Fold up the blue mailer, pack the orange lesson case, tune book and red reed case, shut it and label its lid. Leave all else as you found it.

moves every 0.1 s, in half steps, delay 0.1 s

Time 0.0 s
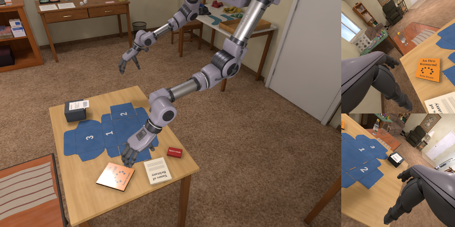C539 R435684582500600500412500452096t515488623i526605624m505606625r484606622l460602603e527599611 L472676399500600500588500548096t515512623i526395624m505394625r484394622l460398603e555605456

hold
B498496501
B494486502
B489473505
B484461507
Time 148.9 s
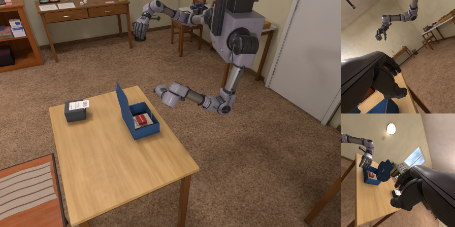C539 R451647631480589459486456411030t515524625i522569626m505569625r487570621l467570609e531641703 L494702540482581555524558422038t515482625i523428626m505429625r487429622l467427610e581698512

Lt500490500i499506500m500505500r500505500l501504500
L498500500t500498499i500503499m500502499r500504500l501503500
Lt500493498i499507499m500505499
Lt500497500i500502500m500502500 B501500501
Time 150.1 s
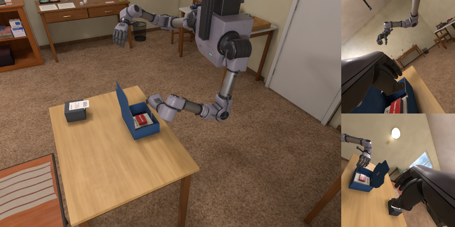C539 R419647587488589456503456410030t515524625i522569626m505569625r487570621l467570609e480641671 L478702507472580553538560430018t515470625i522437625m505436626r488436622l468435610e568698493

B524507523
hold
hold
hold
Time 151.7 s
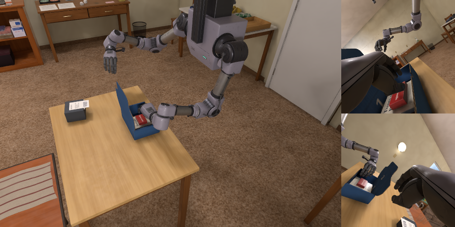C539 R416681558511581442522441422015t515533624i522562625m505564625r488565621l468565609e473674636 L468717508469580552542560432022t515472625i522435625m505435626r488434622l468434610e560698506

R509598457489482490500t500496501i500502500 L498536504
R506594458488482492500t500496501i500502501m500499500r500499500l500499500 L498528504
R489564452489478494500t500502500i500499501r500498500l500498500 L500518500
R469530450493474496500t500501500i500499500r500499500l500499500 L502512501t499507501
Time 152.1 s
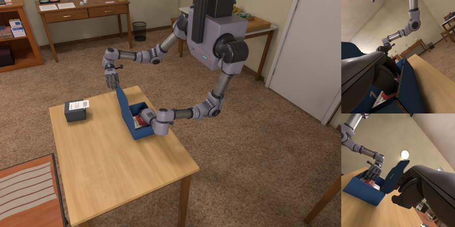C539 R418702547526573437527432432016t515532624i522562625m505562625r488564621l468564609e470679615 L468723508469580551542560432015t516465623i522435625m505433626r488434622l468434610e560698505

R469512446496472498500r500499500 Lt498510502m500502499
R497508433498474499500r500499500 Lt498512502
R522508435499478497500 Lt498513502m500503499
R533506472 Lt498514503
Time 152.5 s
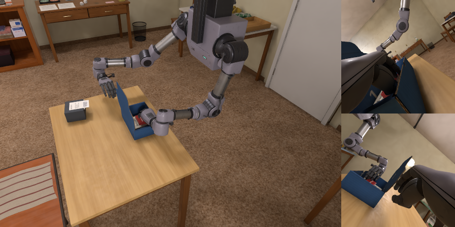C539 R415705533539570441539429442014t515533624i522562625m505562625r488562621l469563609e459670593 L468723508468580551542560432015t516465622i522435625m505433625r488434622l468434610e560698505

R536502505498498499500 Lt497516503m500503500
R540504518495504497500 Lt497517503
R540504514494510495500 Lt497518503m500503500
R541502508492516494500 Lt496519503
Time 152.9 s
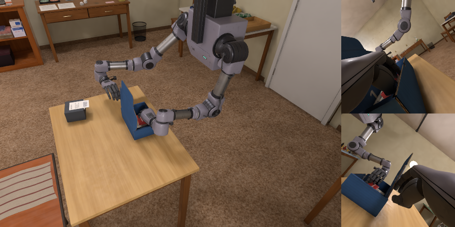C539 R423705533541568439539427444013t515533624i522560625m505562625r488562621l469563609e467679600 L468723508468580552542561432016t516466623i522435625m505434625r488434622l468434610e560698505

R545498501490520493500i500502501 Lt496520503
R545496492490522493500i500504501 Lt496521503
R541494485489524494500i500505502 Lt495522503
R534494477488522494500i501507502 Lt495523503
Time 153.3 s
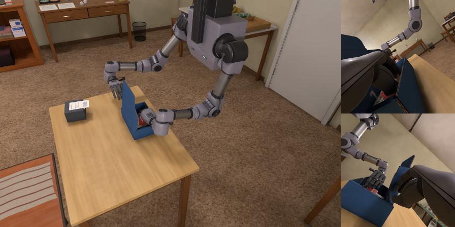C539 R431704532534563430527422443012t515533624i521557624m505562625r488562621l469563609e481687611 L468723508468580552542561432016t516467623i522435625m505435625r488434622l468434610e560698505

R528496476489518494500 Lt495524503
R515496483493510496500i501507502 Lt495524503m500501500
R501496498498502499500 Lt495525503
R477494522505496503500m500503502 Lt495526503m500499500
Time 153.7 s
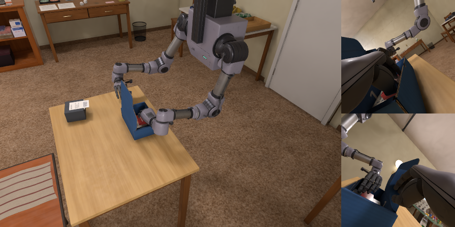C539 R435703529528558423519418445013t515533624i522562626m505559624r488562621l469563609e486690613 L468723509468580552542560432016t516467623i522435625m505436625r488434622l468434610e560698505

R458492541513496505500 Lt495528503
R448490548515500506500i500501500 Lt495529502
R456492542513504505500i500499499m500499499 Lt495530502
R475494526i500497499 Lt495531501
